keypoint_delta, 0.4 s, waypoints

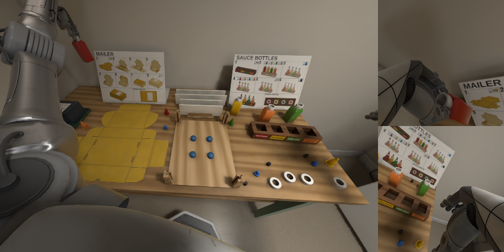R 574 283 233, 0 100 0, 33 0 94, 104, tips 9 -10 133, 25 112 135, 6 113 135, -11 113 131. L -567 176 744, 0 100 0, 44 0 -90, 22, tips 15 -30 134, 27 -69 135, 7 -68 135, -11 -46 60. Base. Camera 530, 0 75 66, 100 0 0

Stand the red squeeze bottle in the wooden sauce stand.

R502501499499499501499499501m500500500 L502498499493500513505500487t503472490i497515495m498514493r500501501 B532391500
